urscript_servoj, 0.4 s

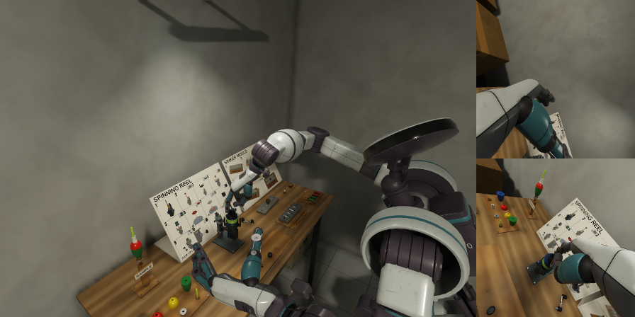R joints 134 19 -82 106 77 -86 57, 663 146 205, -13 -12 -98, 86 48 -17, 0, tips 44 96 117, 42 138 149, 7 49 80. L joints 29 43 74 134 89 -75 100, 450 531 409, 69 -72 12, -72 -65 24, 119, tips 21 14 152, 30 -130 154, 6 -130 154. Torso joints 291. Base. Camera 170 866 817, 54 -73 -41, -81 -58 -3
servoj([2.3448, 0.3346, -1.4248, 1.8523, 1.3407, -1.5018, 1.0021]) # right
rq_move(255) # right
set_thumb([0.044, 0.096, 0.117]) # right
set_index([0.042, 0.138, 0.149]) # right
set_middle([0.007, 0.049, 0.080]) # right
servoj([0.5103, 0.7502, 1.2870, 2.3456, 1.5615, -1.3123, 1.7539]) # left
rq_move(0) # left
set_thumb([0.021, 0.014, 0.152]) # left
set_index([0.030, -0.130, 0.154]) # left
set_middle([0.006, -0.130, 0.154]) # left
set_torso([0.291])
set_base([0.000, 0.000, 0.0000])

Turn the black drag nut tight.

servoj([2.3436, 0.3805, -1.4269, 1.9051, 1.3447, -1.5030, 1.0140]) # right
set_index([0.039, 0.137, 0.149]) # right
set_middle([0.007, 0.049, 0.081]) # right
servoj([0.5083, 0.7439, 1.2856, 2.3471, 1.5605, -1.3123, 1.7492]) # left
set_thumb([0.021, 0.013, 0.152]) # left
set_torso([0.294])
set_base([0.000, 0.000, -0.0001])
